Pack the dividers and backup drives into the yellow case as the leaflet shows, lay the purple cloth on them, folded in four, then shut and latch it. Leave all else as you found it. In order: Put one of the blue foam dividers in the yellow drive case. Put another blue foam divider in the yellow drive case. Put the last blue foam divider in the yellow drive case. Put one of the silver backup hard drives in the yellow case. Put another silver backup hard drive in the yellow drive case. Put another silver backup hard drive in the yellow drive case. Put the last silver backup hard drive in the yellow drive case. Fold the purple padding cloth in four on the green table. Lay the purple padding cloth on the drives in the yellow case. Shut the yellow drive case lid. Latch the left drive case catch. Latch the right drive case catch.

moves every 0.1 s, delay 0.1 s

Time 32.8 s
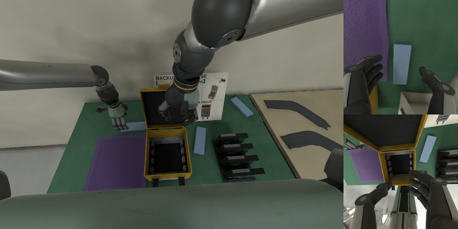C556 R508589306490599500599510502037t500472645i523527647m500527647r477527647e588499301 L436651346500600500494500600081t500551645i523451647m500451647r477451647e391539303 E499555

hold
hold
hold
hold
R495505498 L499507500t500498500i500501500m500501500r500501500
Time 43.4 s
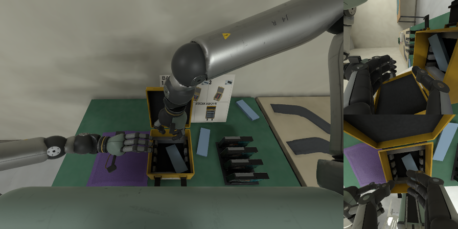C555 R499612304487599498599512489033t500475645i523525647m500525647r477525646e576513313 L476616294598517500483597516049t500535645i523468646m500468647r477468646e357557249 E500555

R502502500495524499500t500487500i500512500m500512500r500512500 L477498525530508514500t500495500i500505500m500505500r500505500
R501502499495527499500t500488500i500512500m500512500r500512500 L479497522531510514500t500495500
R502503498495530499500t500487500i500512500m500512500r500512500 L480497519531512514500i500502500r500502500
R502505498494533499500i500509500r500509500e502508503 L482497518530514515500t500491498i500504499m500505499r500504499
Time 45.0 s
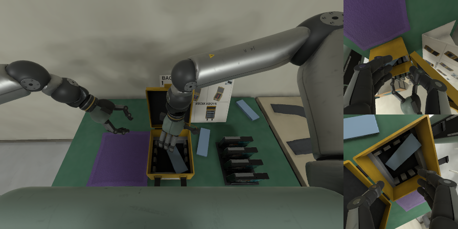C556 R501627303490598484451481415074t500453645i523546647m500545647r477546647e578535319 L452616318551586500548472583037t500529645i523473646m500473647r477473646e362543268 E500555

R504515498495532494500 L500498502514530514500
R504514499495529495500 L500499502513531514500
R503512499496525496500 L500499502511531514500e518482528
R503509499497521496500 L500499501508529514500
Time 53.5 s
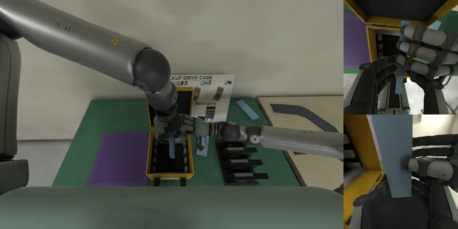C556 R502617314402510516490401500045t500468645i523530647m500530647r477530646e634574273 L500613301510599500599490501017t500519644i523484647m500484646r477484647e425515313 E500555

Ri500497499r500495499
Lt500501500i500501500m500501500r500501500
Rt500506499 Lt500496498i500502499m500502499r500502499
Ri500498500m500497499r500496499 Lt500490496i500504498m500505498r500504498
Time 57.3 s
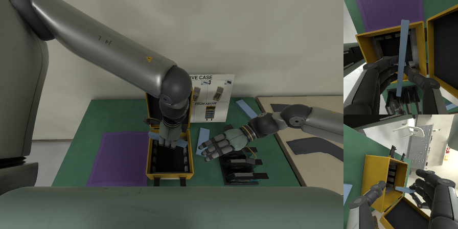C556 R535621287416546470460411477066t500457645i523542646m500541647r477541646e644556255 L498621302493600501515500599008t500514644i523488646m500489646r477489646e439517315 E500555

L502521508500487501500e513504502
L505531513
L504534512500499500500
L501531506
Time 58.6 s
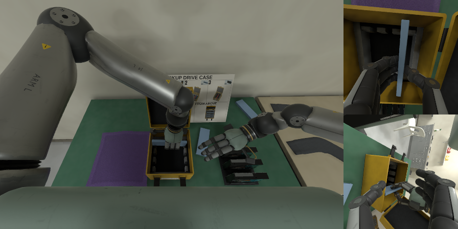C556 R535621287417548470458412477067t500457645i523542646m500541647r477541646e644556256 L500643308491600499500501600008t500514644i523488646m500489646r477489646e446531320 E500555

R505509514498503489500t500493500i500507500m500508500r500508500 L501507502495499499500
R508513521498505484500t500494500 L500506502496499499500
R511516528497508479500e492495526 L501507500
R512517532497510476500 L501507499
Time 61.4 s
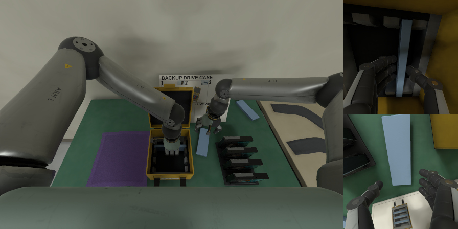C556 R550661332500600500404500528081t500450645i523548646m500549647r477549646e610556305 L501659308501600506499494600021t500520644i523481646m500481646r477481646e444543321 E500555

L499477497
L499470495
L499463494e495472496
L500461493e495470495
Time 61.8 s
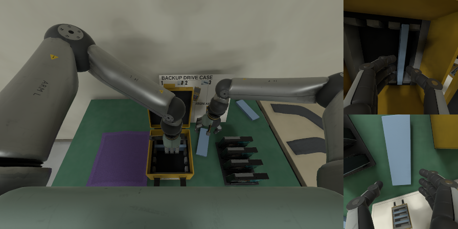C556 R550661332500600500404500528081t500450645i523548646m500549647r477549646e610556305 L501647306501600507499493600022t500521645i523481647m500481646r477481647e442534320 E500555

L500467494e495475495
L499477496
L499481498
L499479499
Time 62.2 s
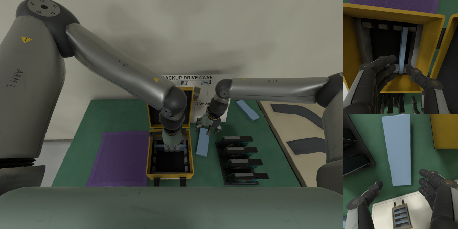C556 R550661332500600500404500528081t500450645i523548646m500549647r477549646e610556306 L501635305501600507499493600022t500521645i523481647m500481646r477481647e440526318 E500555

L499470499
L499464498
L499468499
L500478499
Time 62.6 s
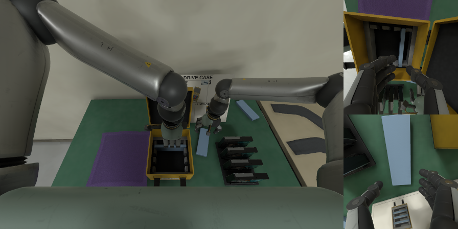C556 R550661332500600500404500528081t500450645i523548646m500549647r477549646e610556306 L501621305501600507499493600022t500521645i523481647m500481646r477481647e437517315 E500555

L500489499
L499496499
hold
hold
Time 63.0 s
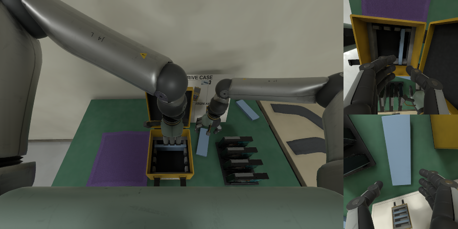C556 R550661332500600500404500528081t500450645i523548646m500549647r477549646e610556306 L501619305500600506499494600022t500521645i523481647m500481646r477481647e436515314 E500555

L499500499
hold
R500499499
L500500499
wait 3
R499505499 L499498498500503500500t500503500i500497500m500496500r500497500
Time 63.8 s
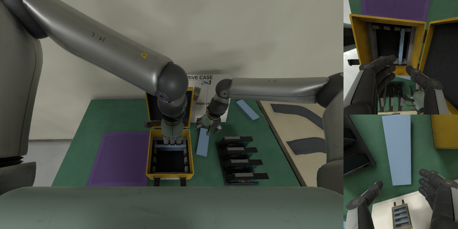C556 R550661332500600500404500528081t500450645i523548646m500549647r477549646e610556305 L501620305500600506499494600022t500521645i523481647m500481646r477481647e436515314 E500555

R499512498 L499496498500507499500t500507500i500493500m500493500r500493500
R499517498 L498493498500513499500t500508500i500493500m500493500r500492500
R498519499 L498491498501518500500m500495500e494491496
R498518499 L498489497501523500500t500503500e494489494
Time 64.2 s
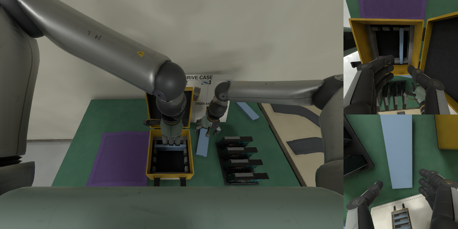C556 R550668331500600500404500528081t500450645i523548646m500549647r477549646e608560306 L501617305502600507517493598035t500527645i523474647m500474646r477474647e434513313 E500555

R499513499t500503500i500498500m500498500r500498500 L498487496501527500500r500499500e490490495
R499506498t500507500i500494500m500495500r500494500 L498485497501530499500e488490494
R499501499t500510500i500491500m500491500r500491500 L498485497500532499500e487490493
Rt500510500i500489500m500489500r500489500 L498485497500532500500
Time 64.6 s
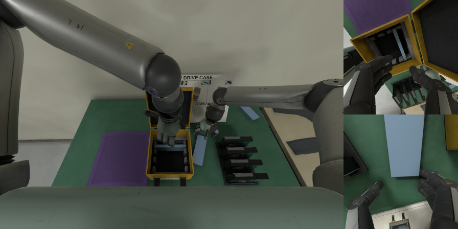C556 R550672331500600500404500528072t500455645i523544646m500545647r477544646e608563306 L501611304506600506558492581037t500528645i523474647m500473646r477473647e430508310 E500555

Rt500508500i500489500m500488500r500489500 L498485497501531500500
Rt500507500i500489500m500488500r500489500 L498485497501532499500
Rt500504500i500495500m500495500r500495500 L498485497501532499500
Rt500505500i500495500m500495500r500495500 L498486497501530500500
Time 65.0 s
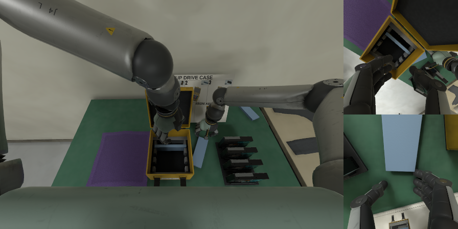C556 R550672332500600500404500528052t500463645i523533647m500533647r477533647e608563306 L500606303509600504586490550037t500528645i523474647m500473646r477473647e425505307 E500555

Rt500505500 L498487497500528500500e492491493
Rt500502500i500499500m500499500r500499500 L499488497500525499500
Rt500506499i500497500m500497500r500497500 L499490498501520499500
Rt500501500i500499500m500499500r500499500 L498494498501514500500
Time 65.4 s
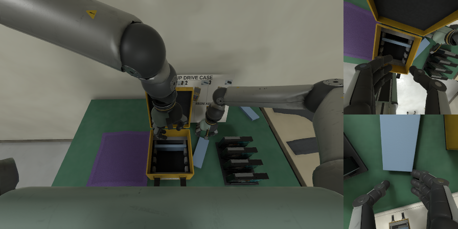C556 R550672332500600500404500528046t500466645i523530647m500530647r477530647e608563306 L500600302511599501599489513037t500528645i523474647m500473646r477473647e422501304 E500555

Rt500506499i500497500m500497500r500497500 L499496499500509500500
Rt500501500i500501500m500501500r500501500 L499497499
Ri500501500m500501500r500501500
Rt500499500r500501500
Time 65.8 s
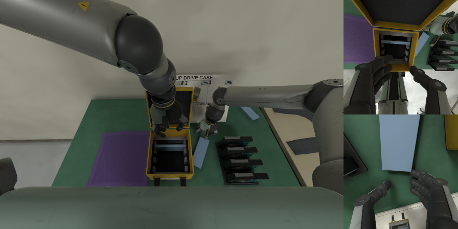C556 R550672332500600500404500528041t500470645i523529647m500529647r477529647e608563306 L500599302511599500599489501037t500528645i523474647m500473646r477473647e421501304 E500555

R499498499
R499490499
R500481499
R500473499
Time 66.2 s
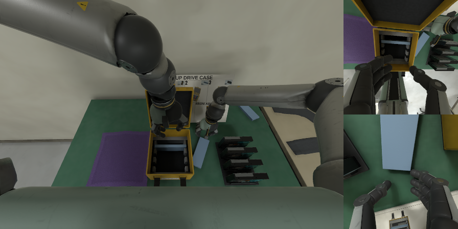C556 R550668332500600500404500528042t500469645i523529647m500529647r477529647e609561306 L500599302511599500599489502037t500528645i523474647m500473646r477473647e421501303 E500555

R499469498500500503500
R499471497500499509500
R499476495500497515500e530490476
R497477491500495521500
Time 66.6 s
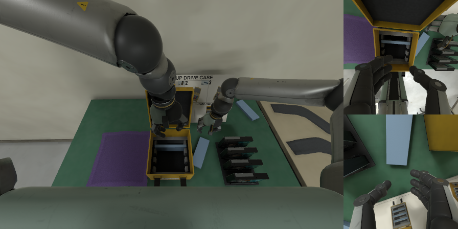C556 R549655330483599500404484525042t500469645i523529647m500529647r477529647e618555299 L500599302511599500599489502037t500528645i523474647m500473646r477473647e421501304 E500555

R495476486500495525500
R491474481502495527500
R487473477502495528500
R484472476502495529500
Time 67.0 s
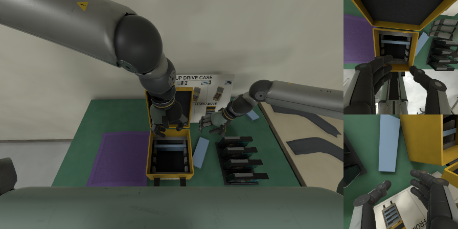C556 R544644323450587500415451518042t500469645i523529647m500529647r477529647e634556279 L500599302511599500599489502037t500528645i523474647m500473646r477473647e421501304 E500555

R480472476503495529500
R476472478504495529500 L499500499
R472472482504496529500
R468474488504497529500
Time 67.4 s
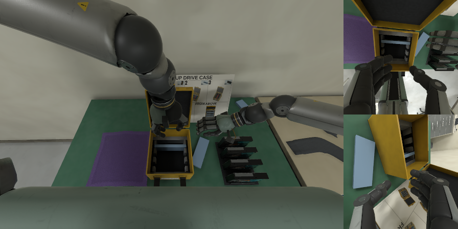C556 R534631315418558499443419510042t500469645i523530647m500530647r477529647e641558264 L500599302511599500599489502037t500528645i523474647m500473646r477473647e421501304 E500555

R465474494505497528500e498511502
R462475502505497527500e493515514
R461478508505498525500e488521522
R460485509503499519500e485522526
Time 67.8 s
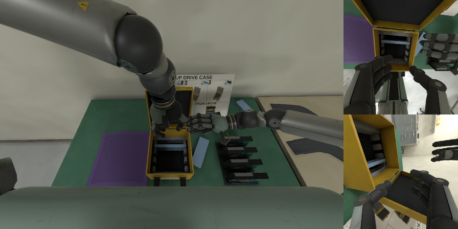C556 R518619315402521498479402501042t500469645i523530647m500530647r477529647e638565269 L500599302511599500599489502037t500528645i523474647m500473646r477473647e421501304 E500555

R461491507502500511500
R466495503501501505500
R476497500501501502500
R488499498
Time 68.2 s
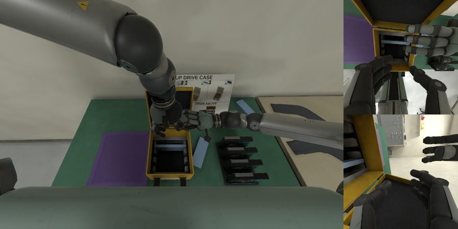C556 R505616317401511499489401500042t500469645i523530647m500529647r477529647e633571277 L500599302511599500599489502037t500528645i523474647m500473646r477473647e421501304 E500555

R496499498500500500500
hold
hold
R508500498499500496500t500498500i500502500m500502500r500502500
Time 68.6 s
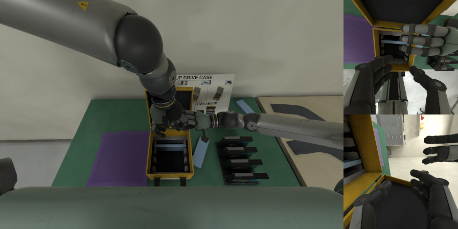C556 R504616317401511499489401500043t500469645i523530647m500530647r477529647e632572277 L500599302511599500599489502037t500528645i523474647m500473646r477473647e421501304 E500555

R519499496498501493500t500494500i500505500m500505500r500505500
R533499493497501488500t500491500i500508500m500508500r500509500
R543501491495501483500t500489500i500511500m500511500r500511500
R549505491494502478500t500488500i500512500m500512500r500512500
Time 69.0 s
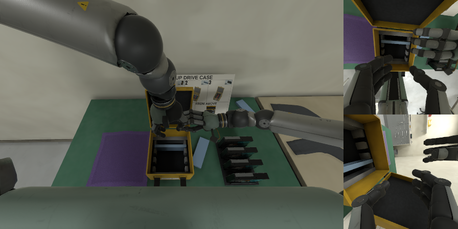C556 R517617315404527499473404505057t500462645i523537647m500537647r477537647e639563268 L500599302511599500599489502037t500528645i523474647m500473646r477473647e421501304 E500555

R551509493493503474500t500487500i500512500m500512500r500512500
R546514496493504472500
R538519499493505471500
R529524501493505470500e495489516
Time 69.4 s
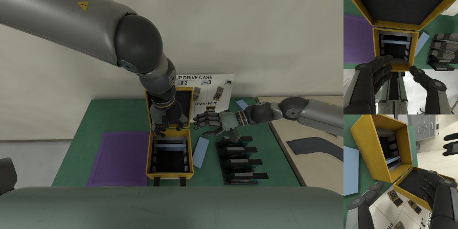C556 R537624313422562500439423517079t500451645i523548647m500548647r477548647e642555260 L500599302511599500599489502037t500528645i523474647m500473646r477473647e421501304 E500555

R522526503493506470500
R515528504494507470500
R508528504496507471500
R503527505497507471500
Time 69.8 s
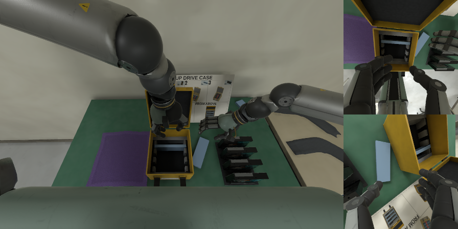C556 R546638315455589499414457529081t500449645i523548647m500548647r477549647e636554275 L500599302511599500599489502037t500528645i523474647m500473646r477473647e421501304 E500555

R500526505498508471500e458499563
R498522504499508474500e452497560
R496518503500506478500e453492551
R497521500500504484500e459496538
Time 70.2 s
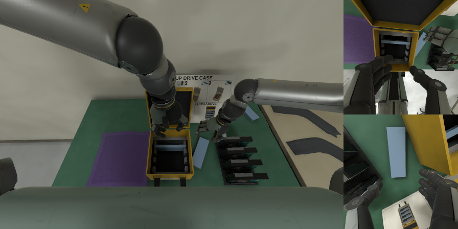C556 R547648317492600499408493540081t500449645i523548647m500548647r477549647e618551299 L500599302511599500599489502037t500528645i523474647m500473646r477473647e421501303 E500555

R499525500501502491500e475505521
R500526499500501496500e487513510
R500521498e494514504
R499511499e497506502
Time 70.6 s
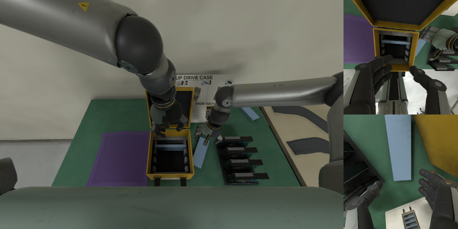C556 R547659317500600499409501542081t500449645i523548647m500548647r477549647e611555305 L500599302511599500599489502037t500528645i523474647m500473646r477473647e421501304 E500555

hold
hold
R499499498
R499500498
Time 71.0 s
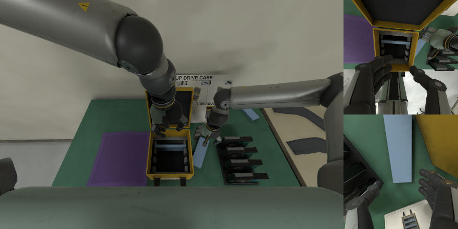C556 R547660317500600499409501542081t500449645i523548647m500548647r477549647e610556305 L500599302511599500599489502037t500528645i523474647m500473646r477473647e422501304 E500555

R497506497501501500500
R495512496 L500499499501501501500
R495518496
R496521497500500501500
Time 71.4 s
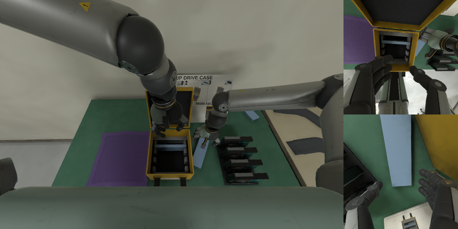C556 R545665316501600500410500543081t500449645i523548647m500548647r477549647e609559306 L500599302510599501599490501037t500528645i523474647m500473646r477473647e422501304 E500555

R498519498
R499514499t500504500i500498500m500498500r500498500
R499508499t500507500i500495500m500495500r500495500
Rt500510500i500491500m500492500r500492500
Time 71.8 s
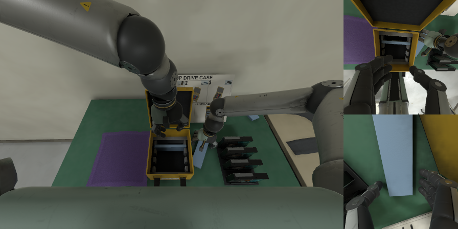C556 R545672316499600500409499542077t500452645i523547646m500547647r477547647e608564306 L500599302510599501599490501037t500528645i523474647m500473646r477473647e422501304 E500555

Rt500510500i500489500m500490500r500489500
Rt500508500i500488500m500488500r500488500
Rt500508500i500488500m500488500r500488500
Rt500504500i500495500m500495500r500495500
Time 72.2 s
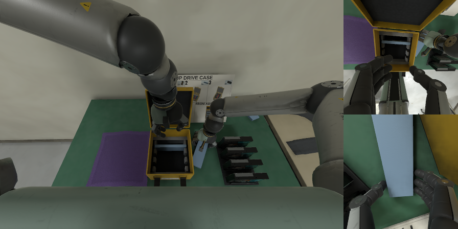C556 R545672316499600500410499543056t500461645i523536646m500535647r477535647e608564306 L500599302510599501599490501037t500528645i523474647m500473646r477473647e422501304 E500555

Rt500499500i500495500m500499500r500501500
Rt500501500i500499500m500499500r500499500
Rt500506499i500497500m500497499r500496499
Rt500512498i500495499m500494499r500493499
Rt500515498i500493499m500492499r500492499
R500498499t500513498
R501490499t500513498i500492499m500491499r500492499
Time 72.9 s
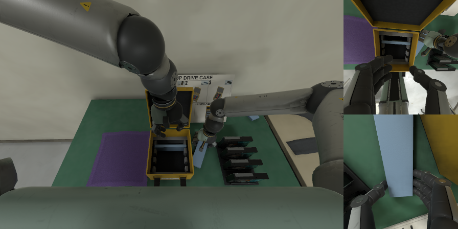C556 R545672315499600500410499543050t500465645i523532646m500532646r477532647e608564306 L500599302510599501599490501037t500528645i523474647m500473646r477473647e422501304 E500555

R502481499t500513498i500492499r500491499
R503472499t500513497m500491498 L499499499
R504467499500499502500t500513497i500493499e512479494
R504464498500498508500e527479481
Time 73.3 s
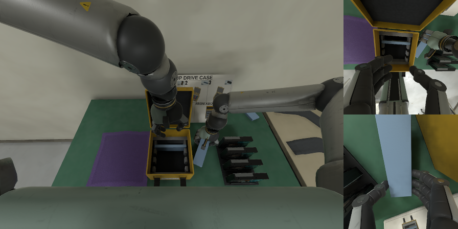C556 R546661315498600500409498542045t500467644i523530646m500529646r477529647e612557304 L500599302510599501599490501037t500528645i523474647m500473646r477473647e422501304 E500555

R503464497500496514500e538483468
R502463496501494520500
R500463494502492525500t500511498i500494499m500493499r500493498
R496466493502491527500t500509498
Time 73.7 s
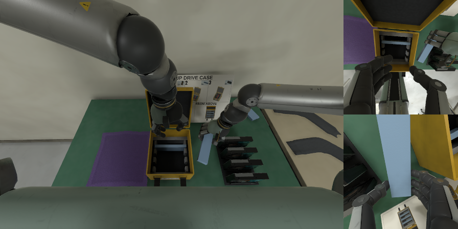C556 R546645314470595501410472534042t500468644i523528646m500528646r477528646e631552285 L500599302510599500599490501037t500528645i523474647m500473646r477473647e422501304 E500555

R491471494503491528500t500508499i500496500m500495500r500494499
R485476495504492529500t500506499m500496500r500496500
R481479496504493529500t500505500i500498500m500497500r500497500
R478482498505493528500t500503500i500499500m500498500r500498500
